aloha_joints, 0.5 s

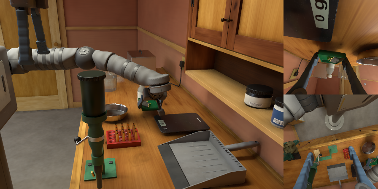R joints 134 44 -77 113 -99 148 -152, 290 -178 381, 0 0 -100, 7 100 0, 124. L joints 97 -7 -127 37 -141 130 -102, 683 191 61, 2 75 -66, -100 2 0, 84. Camera 458 -830 497, 17 92 -35, 98 -18 1
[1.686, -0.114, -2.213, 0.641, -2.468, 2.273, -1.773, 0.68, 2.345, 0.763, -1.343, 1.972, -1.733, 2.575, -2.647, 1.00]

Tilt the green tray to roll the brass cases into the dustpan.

[1.803, -0.225, -2.163, 0.775, -2.443, 2.209, -1.810, 0.65, 2.345, 0.763, -1.343, 1.973, -1.733, 2.575, -2.647, 1.00]
